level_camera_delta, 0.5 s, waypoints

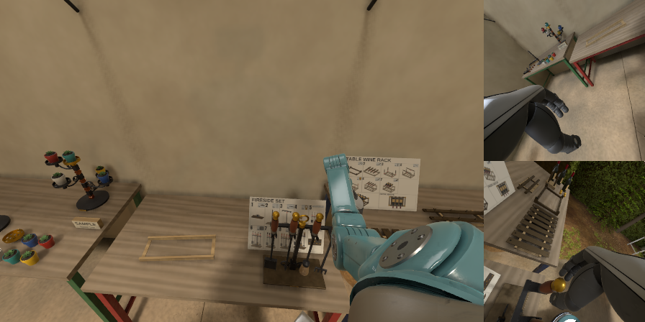R 371 569 517, -17 98 9, 86 19 -47, 35, tips 15 21 124, 21 72 125, 4 72 126. L -371 724 -301, 0 100 0, 65 0 -76, 49, tips 15 -15 124, 21 -79 126, 4 -79 125. Base. Head -41 33. Camera 1656, 0 54 84, 100 0 0

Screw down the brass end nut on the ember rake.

R497501501500370500501t500500500i500500500m500500500 L500500500t500501500i500500500m500500500 E500500
